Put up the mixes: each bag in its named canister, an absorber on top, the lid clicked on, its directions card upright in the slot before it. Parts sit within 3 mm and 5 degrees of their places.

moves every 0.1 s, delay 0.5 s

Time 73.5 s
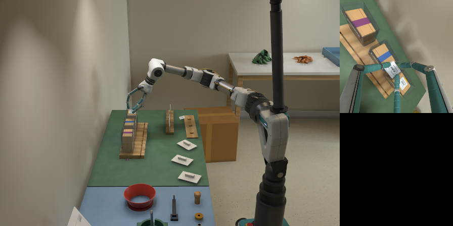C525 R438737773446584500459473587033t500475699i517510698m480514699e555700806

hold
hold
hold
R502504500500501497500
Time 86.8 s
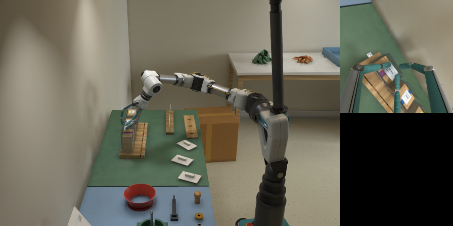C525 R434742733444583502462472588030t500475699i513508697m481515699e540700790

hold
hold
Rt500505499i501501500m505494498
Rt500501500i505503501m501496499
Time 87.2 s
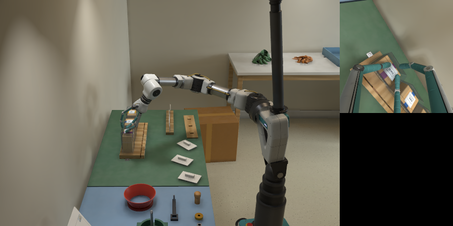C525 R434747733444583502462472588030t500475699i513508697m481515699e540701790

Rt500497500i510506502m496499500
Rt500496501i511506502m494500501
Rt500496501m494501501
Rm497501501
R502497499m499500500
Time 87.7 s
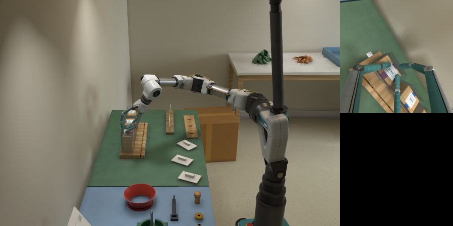C525 R434747733444583502462472588032t500475699i515509697m481515699e540701790

R502496499
R502491499
R501485499
R501479499
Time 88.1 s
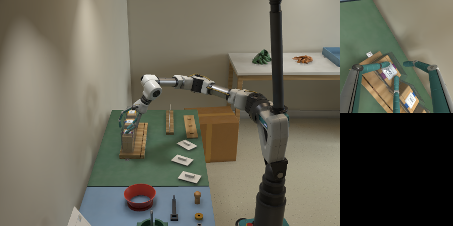C525 R434747733444583502462472588046t500470700i526515699m474515700e540701790

R501475499
R502477499
hold
hold
R501496499
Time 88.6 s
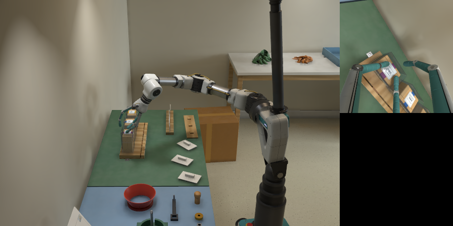C525 R434744733444583502462472588046t500470700i526515699m474514700e540700790

hold
hold
hold
R508496498500498499500t500495500i505503500m495503500
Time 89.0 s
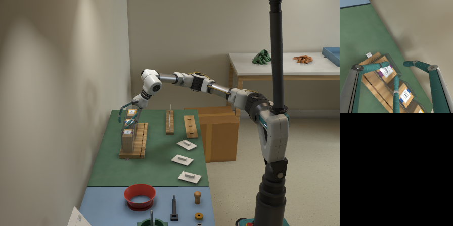C525 R434738733444583502462472588046t500470700i526515699m474514700e540698789

R516494496499494499500t500489500i510506500m490506500
R532495494498489499500t500489500i510506500m490506500
R545500492497484499500
R557506490497480500500
R562510489496477500500e539514541
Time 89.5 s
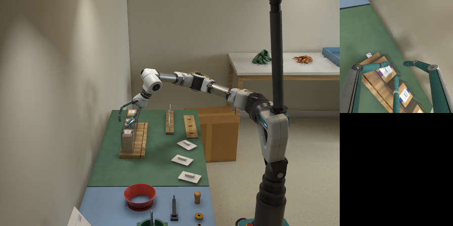C525 R435738733444583502462472588049t500469700i527515699m473515700e540698789

R565514488496476501500
R566516488495476502500
R567518487495476503500
R566519486495476504500
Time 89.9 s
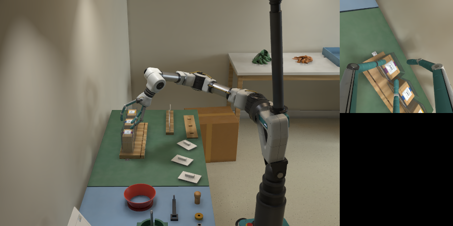C525 R444738731445583494452474584071t500458700i536521699m464521700e546700797

R566520486495476505500
R565521486495476506500
R565522486494477507500
R564523485494477508500
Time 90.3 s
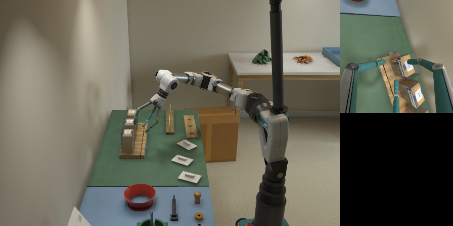C525 R464742726447581477433476570071t500458700i536521699m464521700e560705810

R563525485494478509500
R562526484494478510500
R558528484493480511500
R552528483493481511500
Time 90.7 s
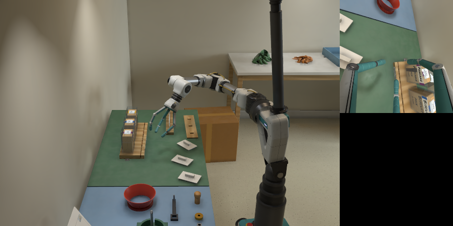C525 R484748721450577459418474552071t500458700i536521699m464521700e576709820

R539527485494485510500
R526523487496489508500
R514515491
hold
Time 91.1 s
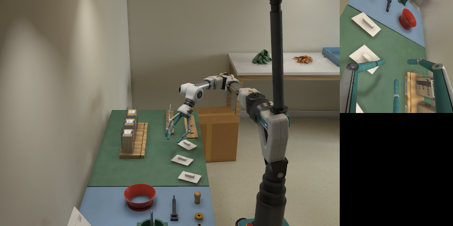C525 R506757715455567441411467531071t500458700i536521699m464521700e595710826

hold
hold
hold
hold
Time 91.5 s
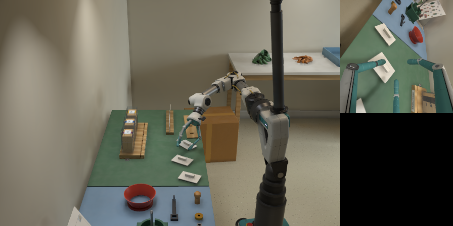C525 R516765711458560432411460521071t500458700i536521699m464521700e603709828

hold
R501499497
hold
R501499497500499500500
hold
